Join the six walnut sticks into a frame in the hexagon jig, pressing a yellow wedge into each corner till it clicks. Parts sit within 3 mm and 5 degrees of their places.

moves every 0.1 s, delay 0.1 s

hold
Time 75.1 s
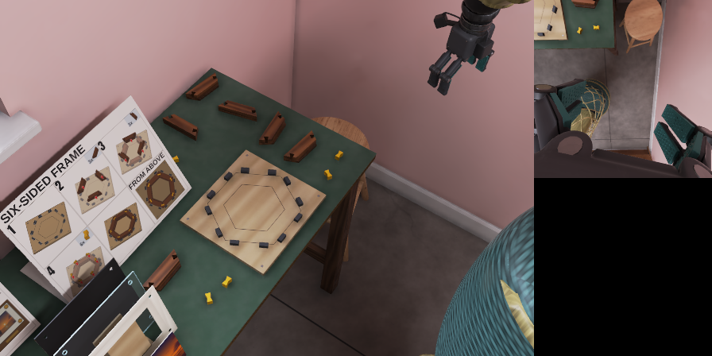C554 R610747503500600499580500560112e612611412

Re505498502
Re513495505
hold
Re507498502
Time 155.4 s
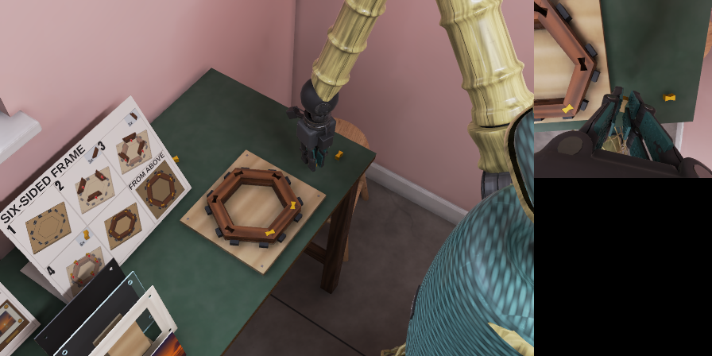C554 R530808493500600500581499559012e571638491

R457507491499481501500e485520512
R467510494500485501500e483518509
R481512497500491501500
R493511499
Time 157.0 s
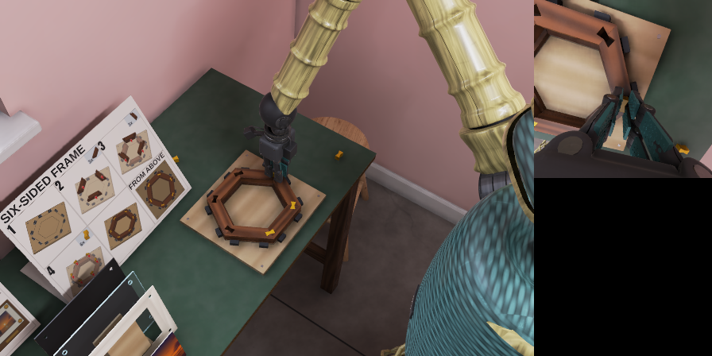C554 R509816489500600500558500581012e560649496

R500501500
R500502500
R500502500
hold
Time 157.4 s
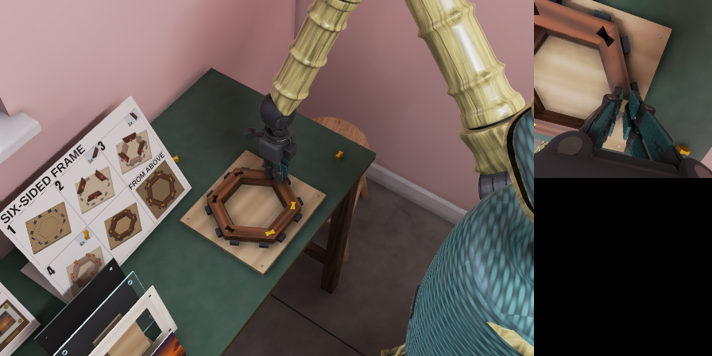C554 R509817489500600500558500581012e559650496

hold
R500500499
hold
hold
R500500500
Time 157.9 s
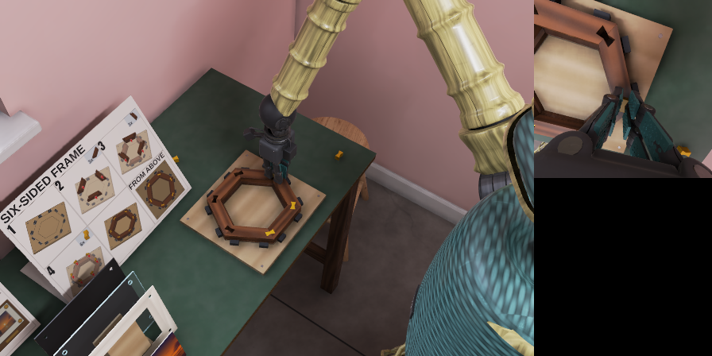C554 R509817489500600500558500581012e558650496

R500500500500500500510
R500500500500500500509
hold
hold
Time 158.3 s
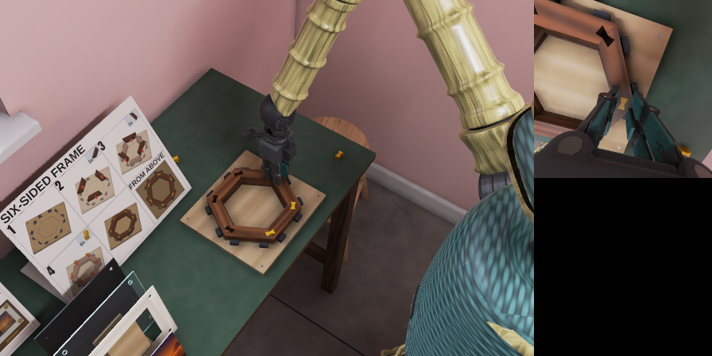C554 R509817489500600500558500581021e559650496

R500497499
R501492499
R501491499500500500479
hold
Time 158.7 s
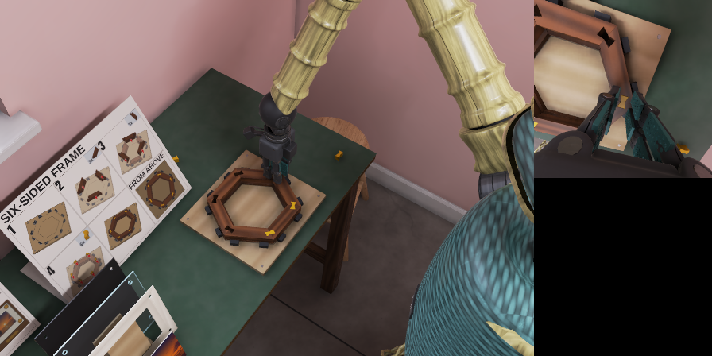C554 R509815489500600500558500581018e560649496

R500499500
hold
R500502500
R500507499
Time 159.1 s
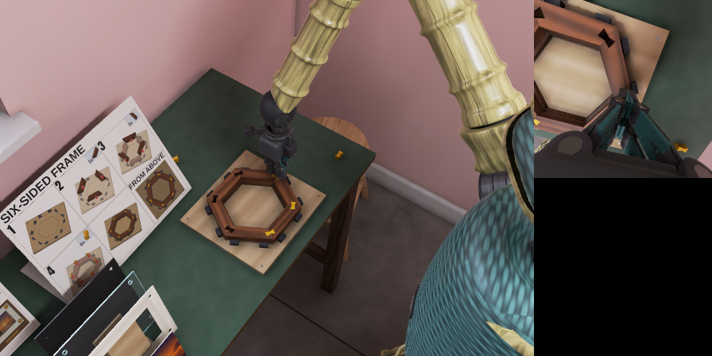C554 R509815489500600500558500581000e561648496

R500511499
R500511500
R500509500e492506500
R500511500e491507500
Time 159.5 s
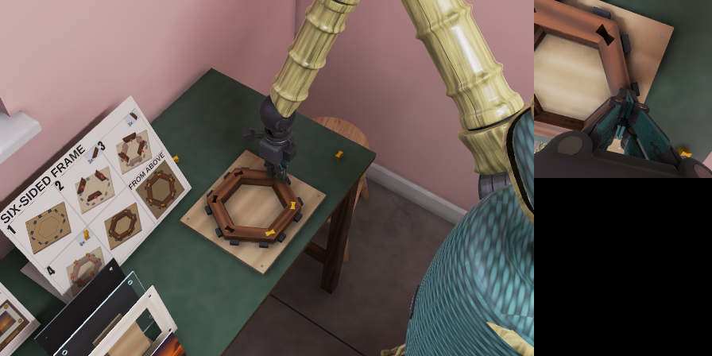C554 R509818489500600500558500581000e558650496

R500513500e491507499
Re491507498
hold
hold
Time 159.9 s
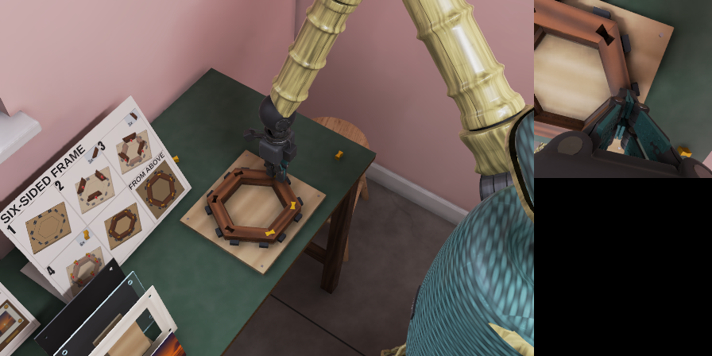C554 R509818489500600500558500581000e558651496

hold
R500503500500500500526
R502492501500498500500
R510480505500490501500e530489511
R520472510500480501500e550488522
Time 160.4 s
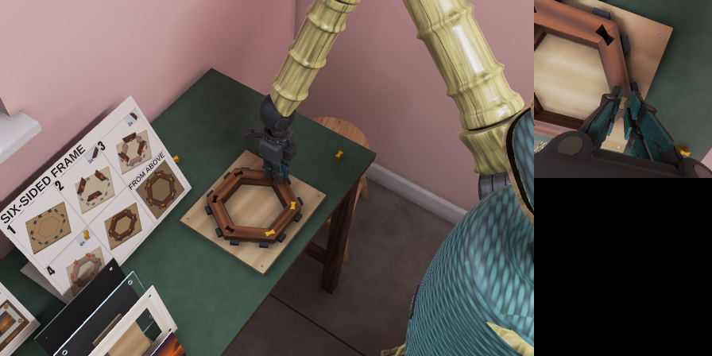C554 R510817489501600500557500582029e559650496

R532478515500468500500e559496529
R539490520500460500500e562505533
R541498522500456499500e563511533
R542499522501456499500e562514529
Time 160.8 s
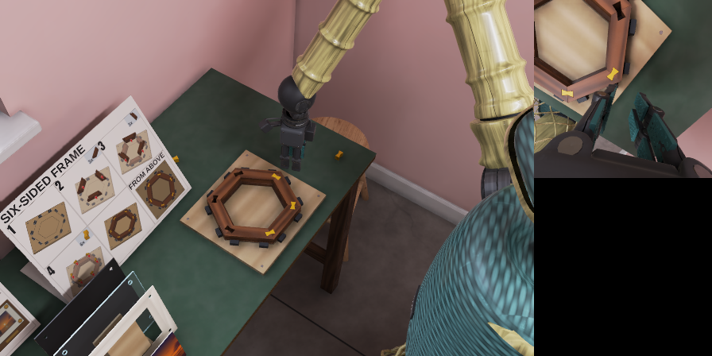C554 R522808495499600500517500599032e583648507

R543500521501456500500
R542501521500456500500
R540505521501458499500e551514515
R536510519501461499500e531507506
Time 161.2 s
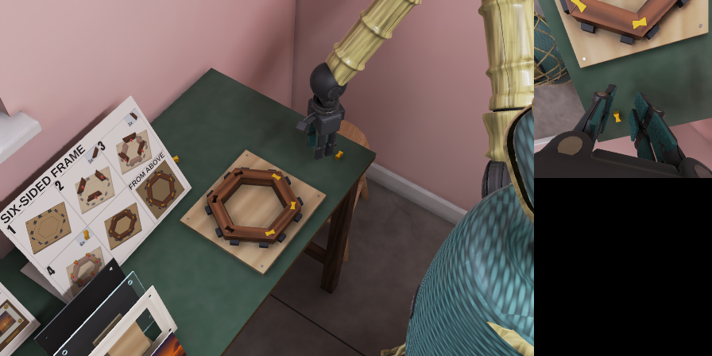C554 R540808505499600499453500588032e611654518

R527515513501471499500e503498499
R517517508501482499500e491500500
R508515503501492499500e491505503
R503511501e493506503
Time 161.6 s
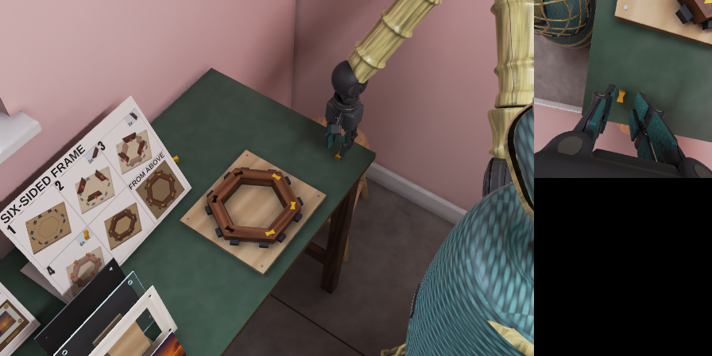C554 R552814511499600500420500560032e617656520

R501505500500500500500e495502501
Re498500500
hold
hold
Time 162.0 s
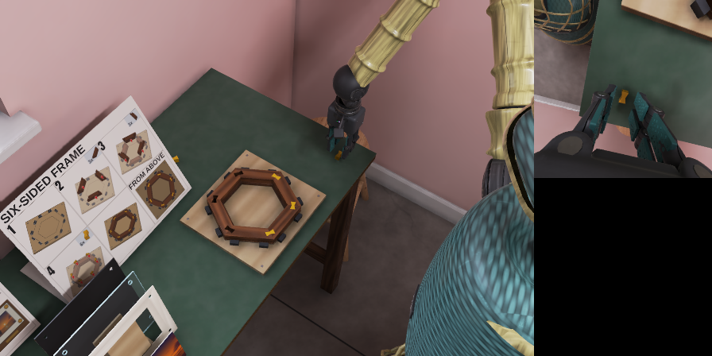C554 R553817511500600500419500558032e616657521

hold
hold
R499507499500499500500
R498513498500498500500
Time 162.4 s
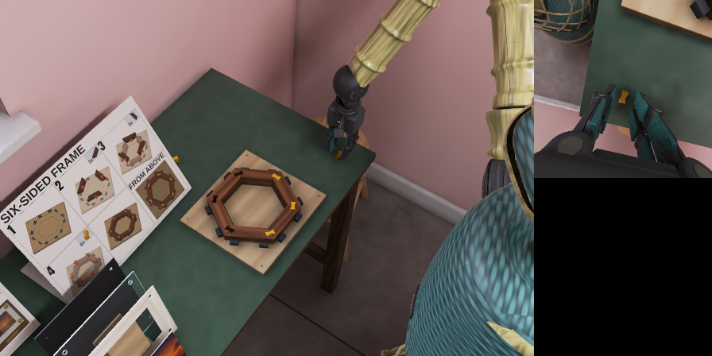C554 R553817511500600500419500558032e616657521

R498515499500498500500e488511506
R499513500e492510506
R500508500e496507504
R500503499e498503502
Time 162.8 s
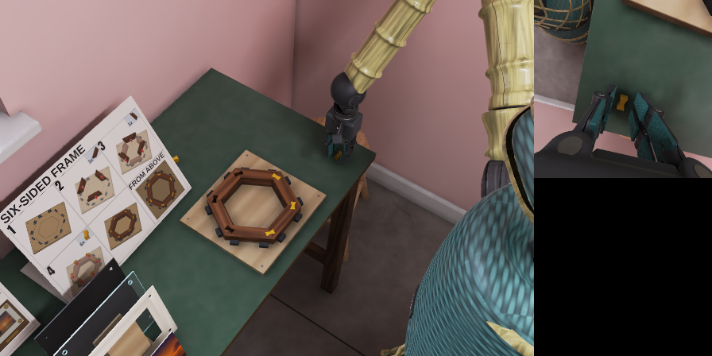C554 R552823511500600500417500556032e611661523

R500500499e499501500
hold
R500500500
R500500500500500500468
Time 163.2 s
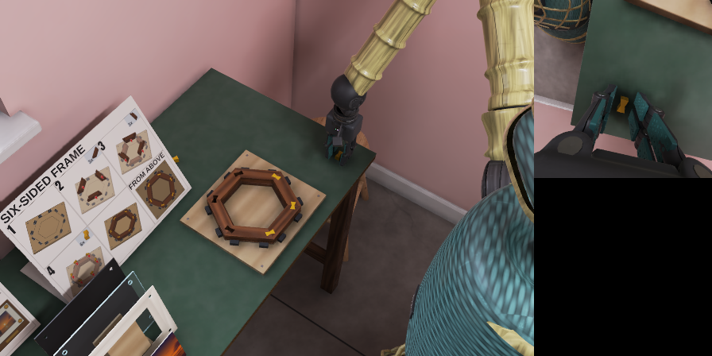C554 R552824511500600500417500556032e611662524

hold
hold
hold
hold
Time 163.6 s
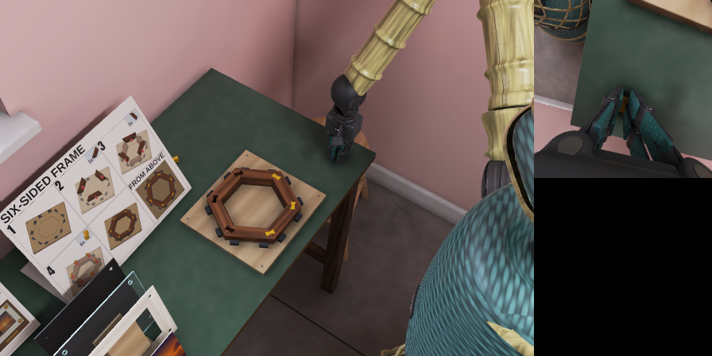C554 R552824511500600500417500556012e611662524

hold
R500488499
R498477499e513485491
R490467496500502500500e513482489
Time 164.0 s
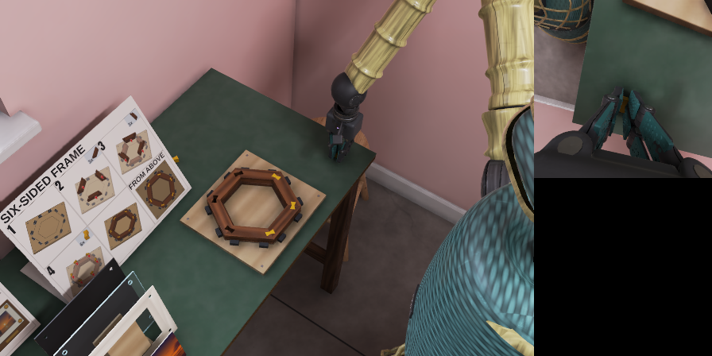C554 R552821511500600500417500556012e612661523

R480465493500505499500e506483489
R465474489500508499500e487489492
R454487486500510500500e469497495
R448495485500512500500e457501496
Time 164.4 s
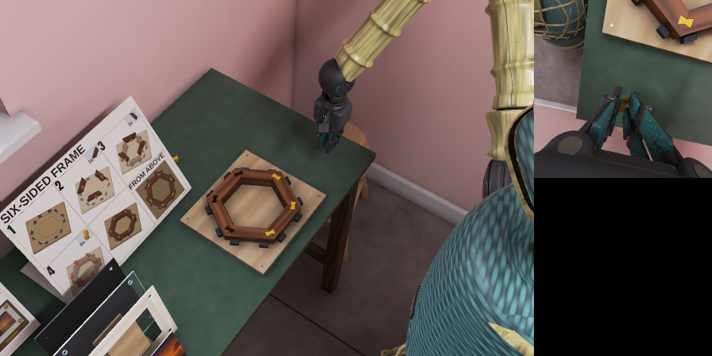C554 R541809508500600500423500564012e613654519

R448498485500512501500e454503495
R448500484500512501500
R448500484499512501500
R448500484499512501500
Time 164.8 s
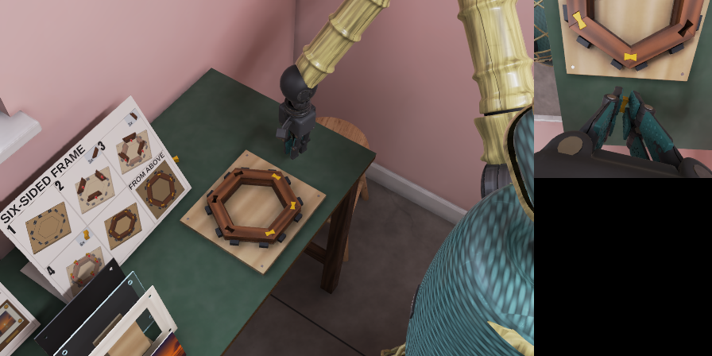C554 R519808501501600500435500576012e592654516

R448500485500512501500e457506488
R448501484500512501500
R450503485500512501500
R458507487500510501500
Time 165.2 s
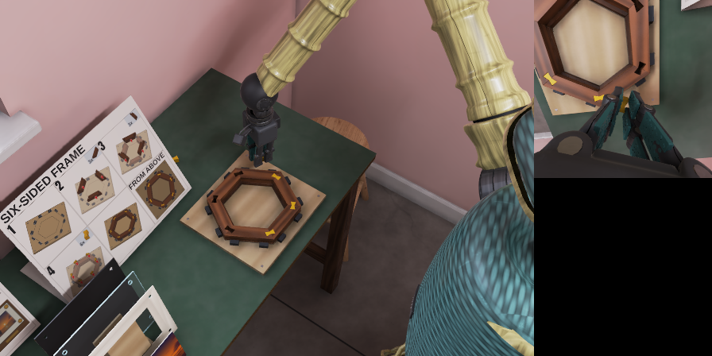C554 R497808495501600500450500587012e573657510

R467511490500507501500
R482512495500504501500
R493510499500502501500
R499506500
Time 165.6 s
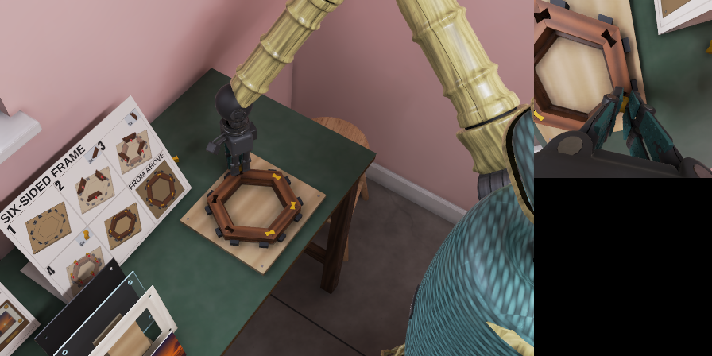C554 R485813492501600500458500591012e558660505

hold
hold
hold
hold
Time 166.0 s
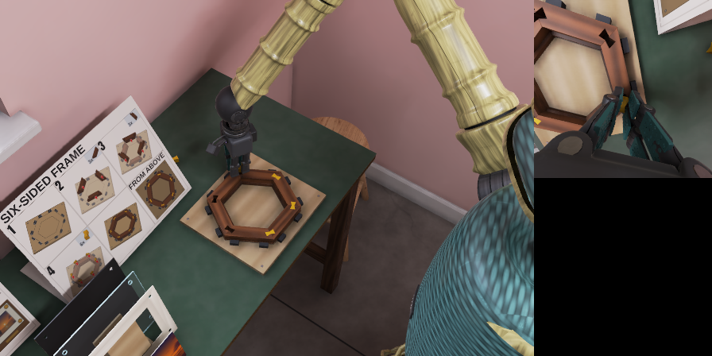C554 R485814492500600500458500591012e557661505

R500503500e501504503
R500505499
R500505499
R500503500
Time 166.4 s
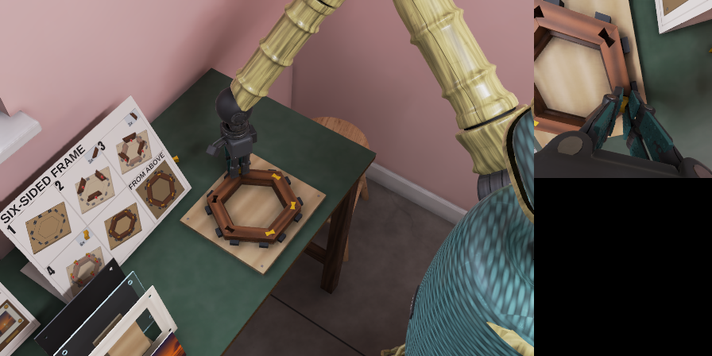C554 R485815491500600500458500591012e557662505

R500502499
R500501498
R500501499
hold
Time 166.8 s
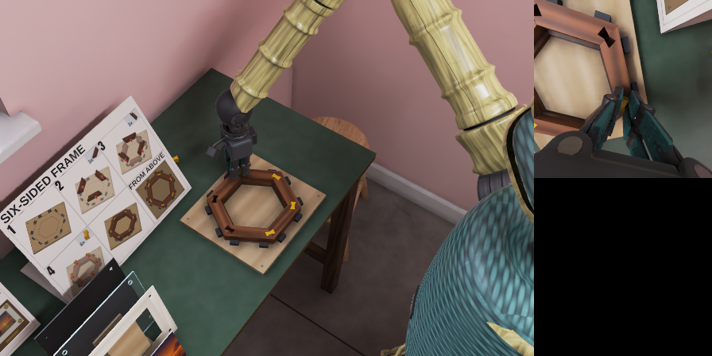C554 R485816491500600500458500591012e556663505

R500502500
R500503500
hold
hold
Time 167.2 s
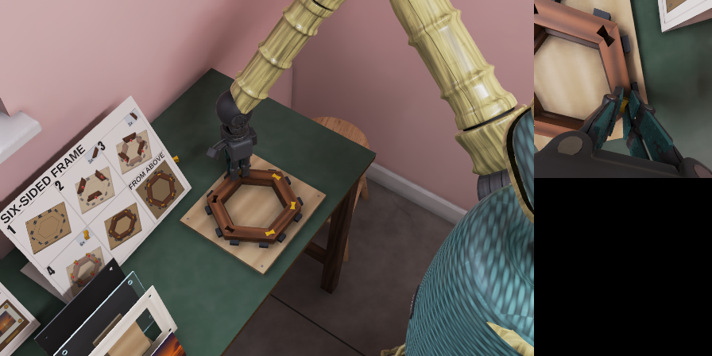C554 R485817491500600500458500591012e556663505

hold
hold
R500499499500500500510
R500500499500500500509
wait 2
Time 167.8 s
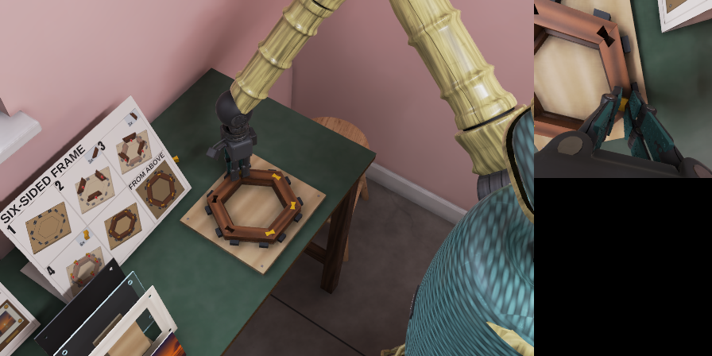C554 R485817491500600500458500591021e556663505

R500498500
R500494500
R500491500
R500493500
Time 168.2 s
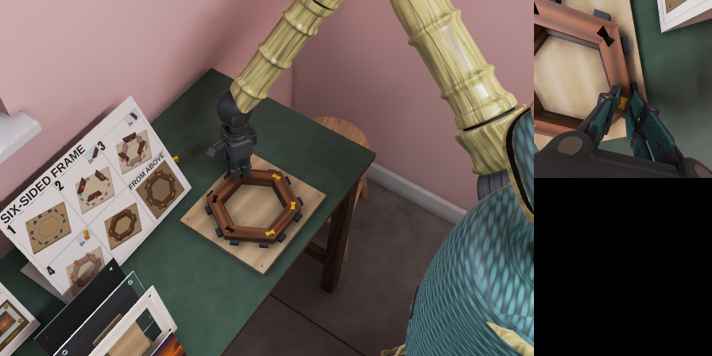C554 R485816491500600500458500591021e556663505

hold
hold
R500500499500500500479
hold
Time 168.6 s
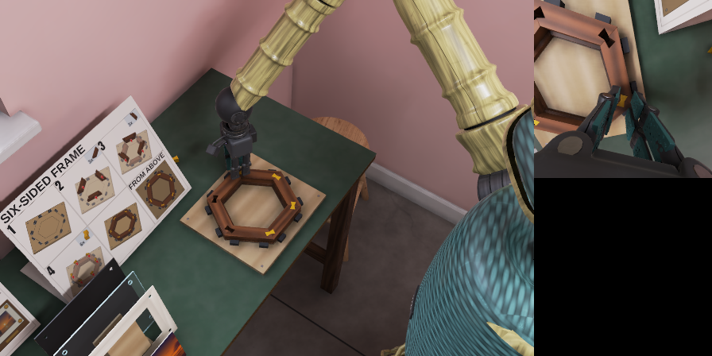C554 R485815492500600500458500591021e557662505

hold
hold
R500501500
R501505500
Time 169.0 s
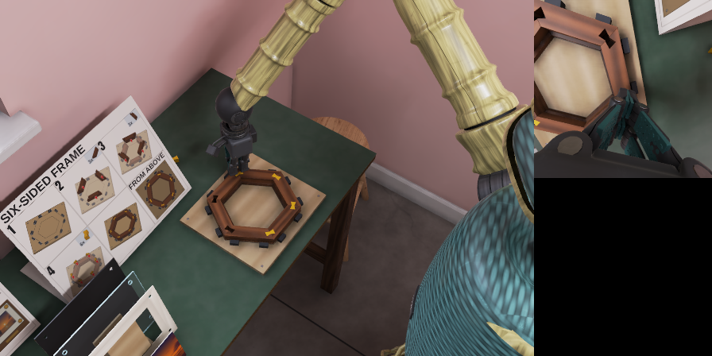C554 R485815491500600500458500591000e557662505

R501509500
R500511500
R499510499
R499509499
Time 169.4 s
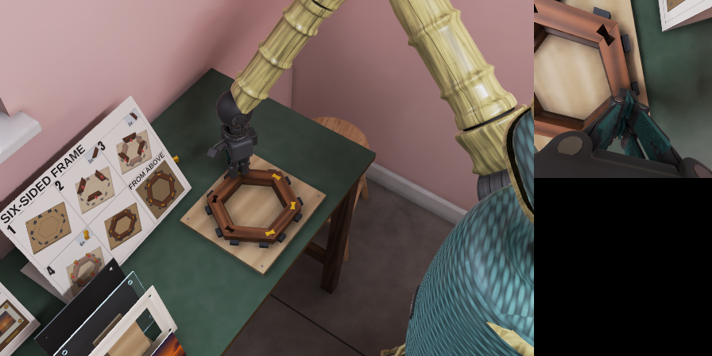C554 R485818492500600500458500591000e555663505

R500512500
R500512500
R499512499
hold
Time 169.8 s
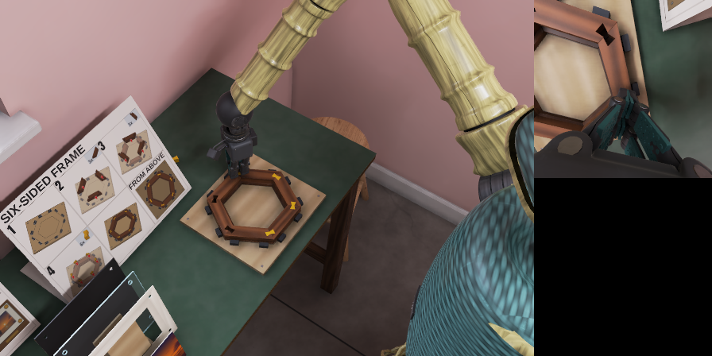C554 R485818492500600500458500591000e555664505

hold
R499502499500500500516
R498492500e508497504
R489480503498501500500e514498509
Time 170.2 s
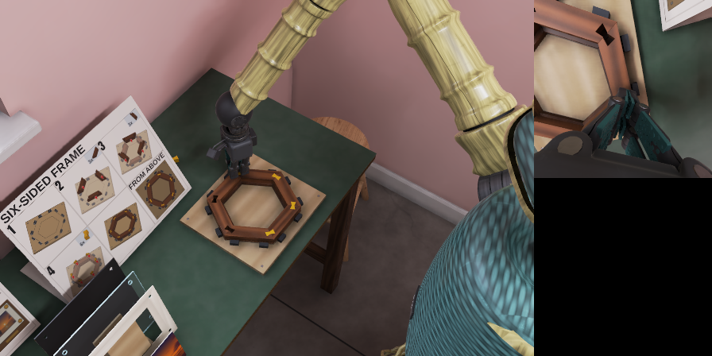C554 R485818492501600500458500591010e555663505

R480471509497501499500e514502512
R468478515496501498500
R458491519494501498500
R453499522493501498500
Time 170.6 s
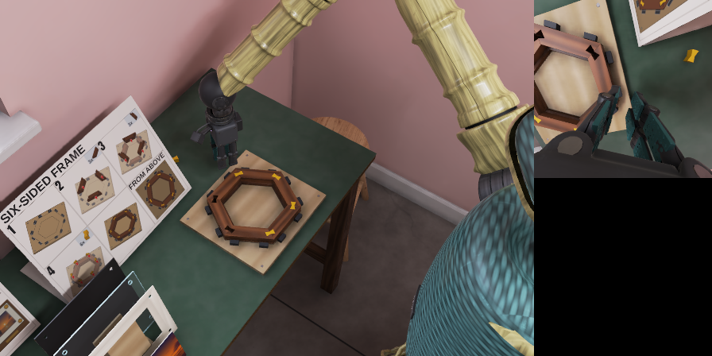C554 R474808496502600496460505591022e559665509

R454500522494501498500
R455500520494501498500e477536503
R455501519494501498500e474537500
R457507518495501498500e472537496
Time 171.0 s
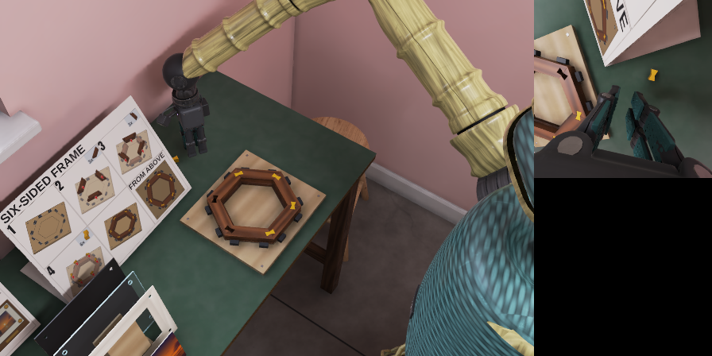C554 R454808506506599485462516591022e550680512

R462512515496501499500e472536494
R475517508497501499500
R486517502
R495514499
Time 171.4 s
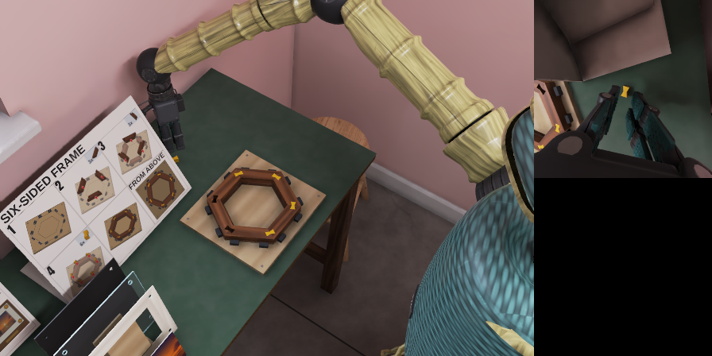C554 R441814511509597479463523590022e539695510

R499509498
hold
hold
hold
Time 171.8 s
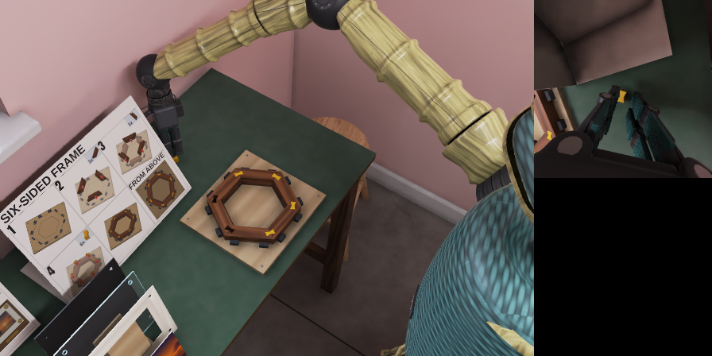C554 R440818511509597479463522590022e537698509

R500500499
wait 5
R500499499
hold
hold
hold
R499507497500496500500
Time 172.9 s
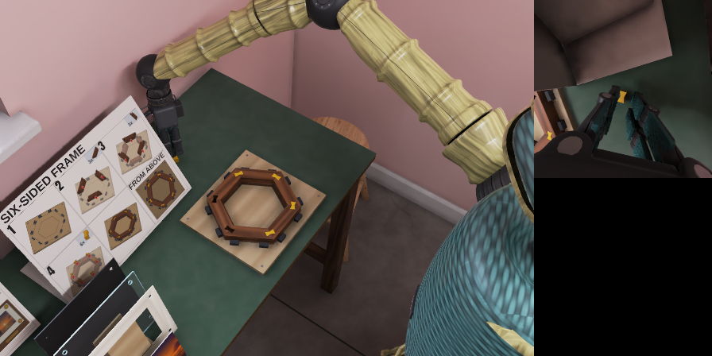C554 R440817511508598480463522590022e537698509

R499513495500493500500
R500516494500495500500
R501512496500498500500
R501508498
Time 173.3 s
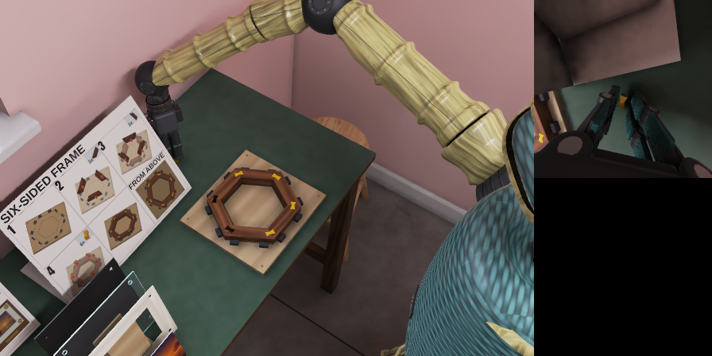C554 R439822509510597480457522588022e535701508

R500503499
hold
R500499500500500500478
hold
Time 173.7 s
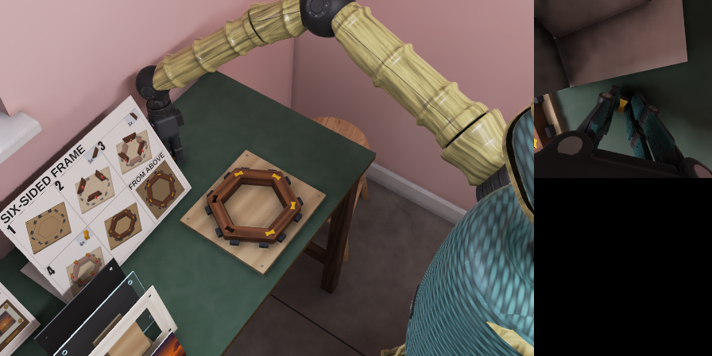C554 R440824509510597480457522587022e534702508

hold
R500500499
hold
hold
R499489502
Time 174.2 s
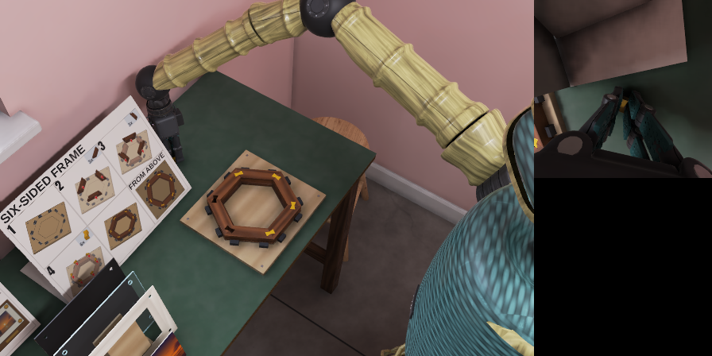C554 R440824509510597480457522587013e534702508

R499477504
R501468503500497501500
R506467498501494502500e514480506
R515474490501488503500
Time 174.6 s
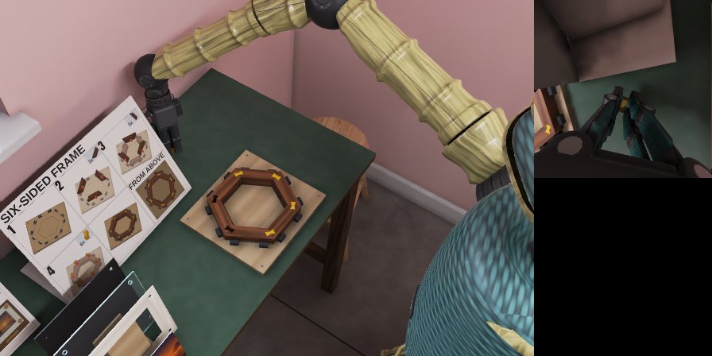C554 R440814510509598481454522586013e536698508

R524484483502482504500
R531493477503478505500
R534496471503476506500
R535498464503473506500e523479507
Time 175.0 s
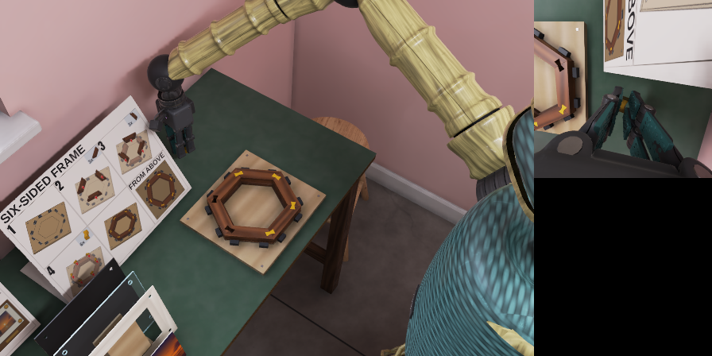C554 R451809502507599487431514571013e546687512

R533499459504471505500e518480503
R530500455505470505500e510481497
R526501452505470504500
R522504456504474503500
